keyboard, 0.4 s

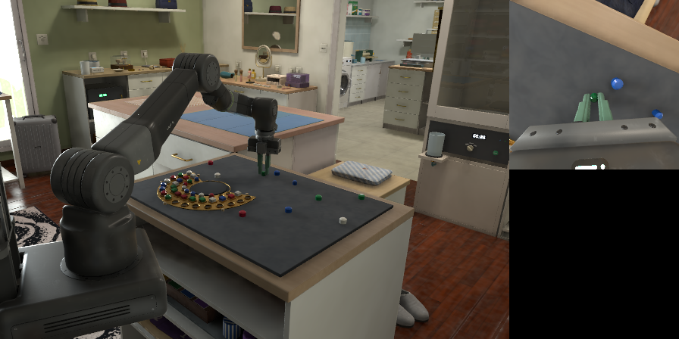R 41 505 1426, 0 100 0, 95 0 -31, 14. Base. Camera 533, 1 33 94, 100 -2 0

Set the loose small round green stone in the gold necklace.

> a15 r30 s22 e1 x14
